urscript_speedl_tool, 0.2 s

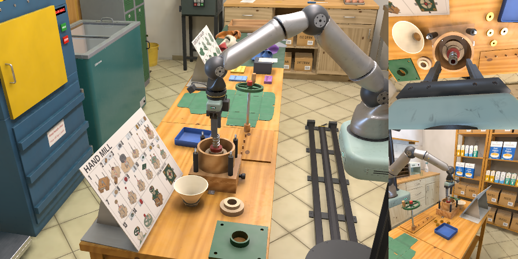R 63 645 1252, 0 100 0, 22 0 97, 63. Base. Camera 851, -1 46 89, 100 2 0

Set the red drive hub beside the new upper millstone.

speedl(in_tool([0.000, 0.001, 0.063, 0.00, 0.00, 0.00]), a=5)
rq_move(110)
set_base([0.000, 0.000, 0.00])
